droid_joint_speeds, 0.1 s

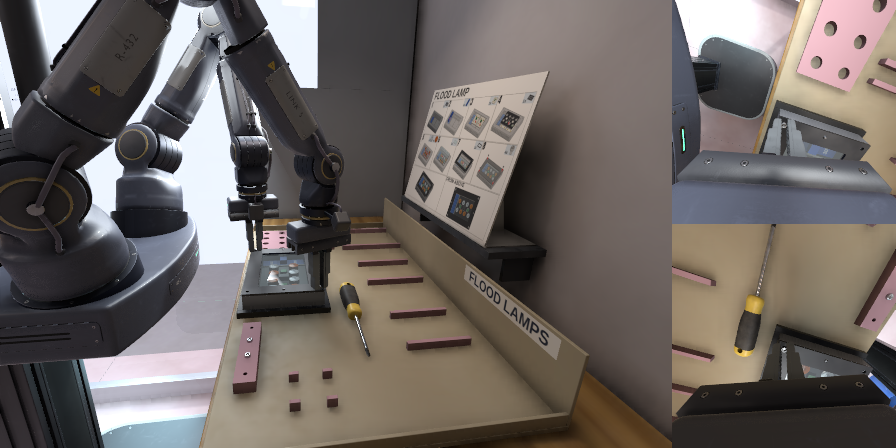R joints -29 45 -16 107 -14 35 96, 434 -90 66, 1 0 -100, -92 -39 -1, 7. L joints -14 34 6 134 -51 29 -8, 300 115 66, 0 1 -100, 97 25 0, 7. Torso joints 530. Base. Camera 369 -672 365, 15 94 -30, 99 -15 2

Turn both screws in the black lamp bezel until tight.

[-0.34, 0.11, -0.40, -0.02, 0.47, -0.03, 1.09, 1.00, 0.30, 0.04, 0.33, -0.04, -0.18, 0.19, -1.29, 1.00, 0.000, 0.000, 0.000, 0.00]
